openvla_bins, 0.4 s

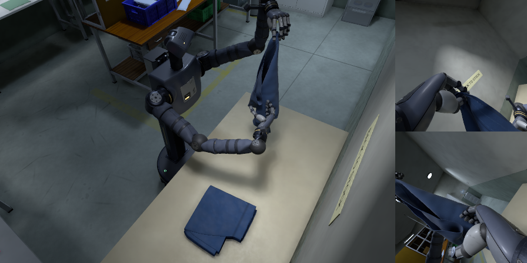R 306 -128 1282, -34 -81 47, 94 -30 16, 76, tips 15 1 125, 21 92 126, 4 92 125, -12 93 122, -27 91 109. L 338 -399 1112, 14 98 10, -6 -9 99, 0, tips 20 -46 122, 31 -56 126, 4 -50 124, -13 -47 122, -27 -49 109. Base. Camera 2147, -7 -63 -77

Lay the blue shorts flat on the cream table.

123 117 137 128 127 126 166 128 138 128 128 123 128 128 125 128 128 123 128 128 124 129 128 128 128 128 128 128 0 128 128 128 128 128 128 128 128 128 128 128 128 128 128 128 128 128 128
